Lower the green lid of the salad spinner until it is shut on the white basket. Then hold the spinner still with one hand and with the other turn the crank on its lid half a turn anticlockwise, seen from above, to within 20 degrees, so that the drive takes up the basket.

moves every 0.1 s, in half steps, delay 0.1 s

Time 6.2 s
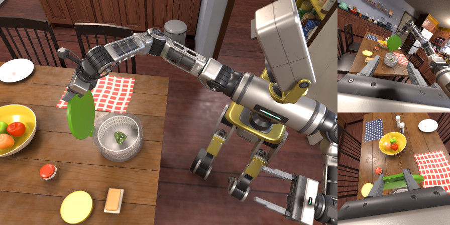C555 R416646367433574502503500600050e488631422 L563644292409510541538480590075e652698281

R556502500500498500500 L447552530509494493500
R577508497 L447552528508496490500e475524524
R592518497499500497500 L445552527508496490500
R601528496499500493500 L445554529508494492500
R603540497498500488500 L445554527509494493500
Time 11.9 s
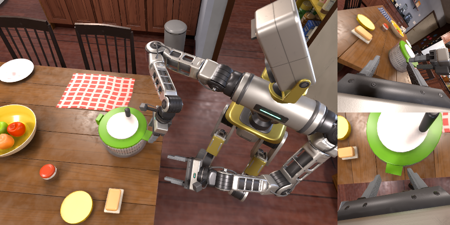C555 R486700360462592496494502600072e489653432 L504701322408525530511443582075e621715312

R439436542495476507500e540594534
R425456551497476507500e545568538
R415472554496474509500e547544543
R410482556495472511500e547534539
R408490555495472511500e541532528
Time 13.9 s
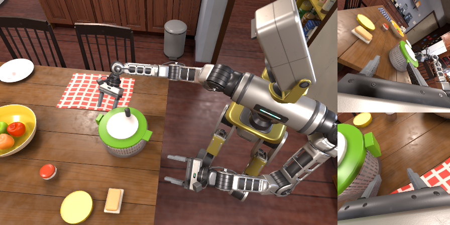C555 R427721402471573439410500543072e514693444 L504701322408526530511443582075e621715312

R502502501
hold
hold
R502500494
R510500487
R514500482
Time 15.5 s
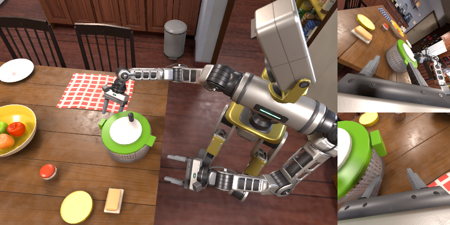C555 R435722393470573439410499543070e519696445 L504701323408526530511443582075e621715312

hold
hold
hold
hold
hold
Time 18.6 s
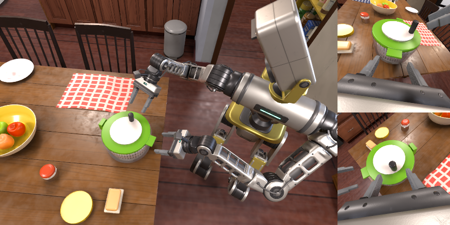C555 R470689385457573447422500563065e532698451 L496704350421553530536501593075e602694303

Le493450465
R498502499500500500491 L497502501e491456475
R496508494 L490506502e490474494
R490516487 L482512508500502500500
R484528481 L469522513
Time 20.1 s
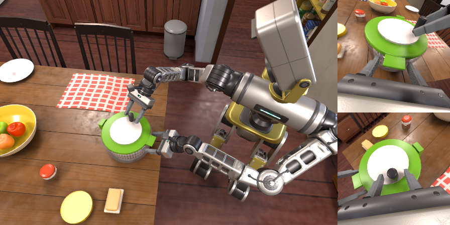C555 R464700377457573447422500563056e530699449 L484712355421553531536500593075e592683305

hold
hold
R500500500
hold
hold
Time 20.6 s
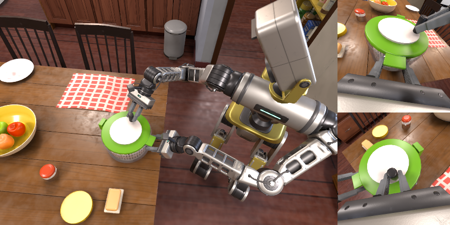C555 R464700377457573447423500563024e530699449 L485712354421553531537500593050e592683305

hold
hold
R497500501500498500500
R488500502498494499500 L497500503
R475500503500492500500
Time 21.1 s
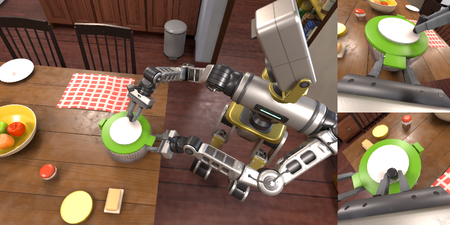C555 R463700377458573447422500562024e530699449 L485712354421553531537500593050e592683305

R460500498500488500500
R451500493500484500500
R449500481499480502500 L497500501
R449500472499480502507
R453500461500480500500
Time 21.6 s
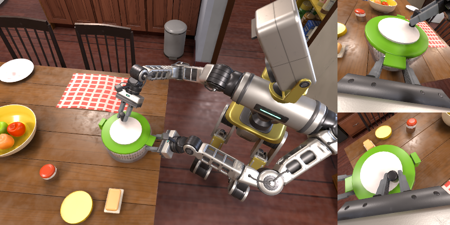C555 R452700375466573441413500550024e521695448 L485712355421553531536500593050e592683305

R463500452500480500500
R472500447500478500500
R482498443500478500500
R495498439500480500500
R506498440499480502500
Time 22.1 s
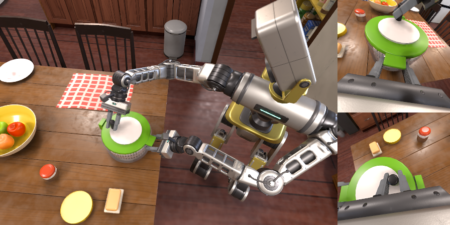C555 R444700361479574436405500531024e507687442 L485712355421553531536500593050e592683305

R516498440497478501500
R526500443498480499500
R531500450500482500500
R533500462500482500500
R527500472497486501500
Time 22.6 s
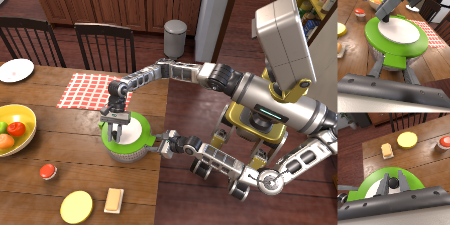C555 R450700347492574433401500512024e499681437 L485712355421553531536500593050e592683305

R518500483499492502500
R508500490
hold
R500500496
hold
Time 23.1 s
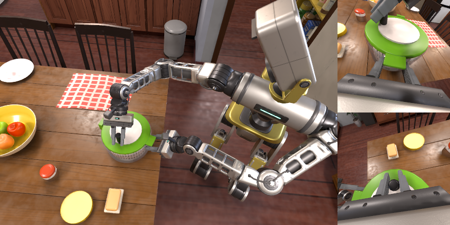C555 R454700345495573432400500507024e498680437 L485712355421553531536500593050e592683305

R500500496500500500532 L497500501500502500530
hold
L499502502500500500500
hold
R501498503 L503498499
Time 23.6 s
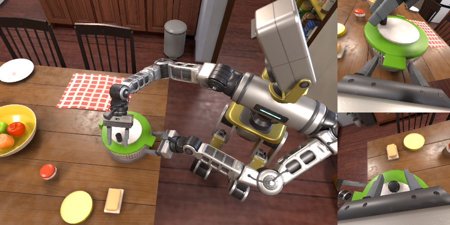C555 R454700344495573432400500507056e498680436 L484713355421553531537500593080e592683305

R500492506 L509490495
R501484513 L518480492
R502472520 L529468486
R503462525 L539458484
R502450531 L551448480
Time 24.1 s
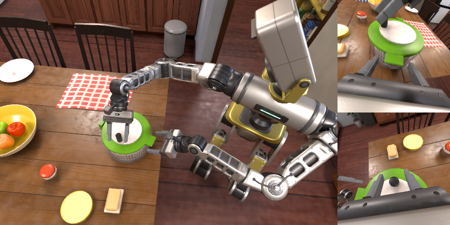C555 R454695347495573432400500507056e499680437 L489707353421553531537500593080e595683301

R502442538 L554442479
R503440540 L550448479
R504444538 L541458484e523480464
R502452531 L529468488
R501462524 L518480494
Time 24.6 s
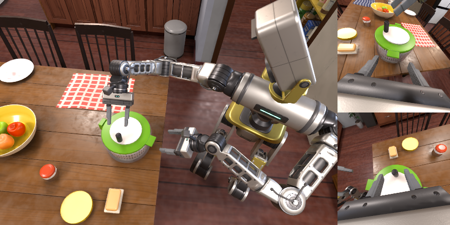C555 R455680358495573432400500507056e499679438 L502694348421553531537500593080e603679289

R501472518 L507492499
R500482511
R500492504 L500500500
hold
hold
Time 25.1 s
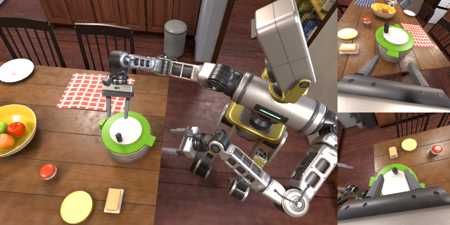C555 R455674361495573432400500507056e499678438 L504692347421553531537500593080e604678288

hold
hold
hold
hold
hold
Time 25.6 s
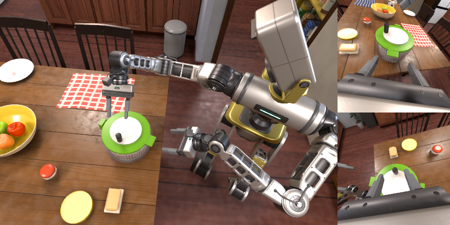C555 R455674361495573432400500507056e499678438 L504692347421553531537500593080e604678288

hold
hold
hold
hold
hold
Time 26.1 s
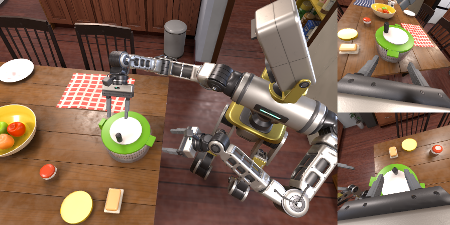C555 R455674361495573432400500507056e499678438 L504692347421553531537500593080e604678288

done
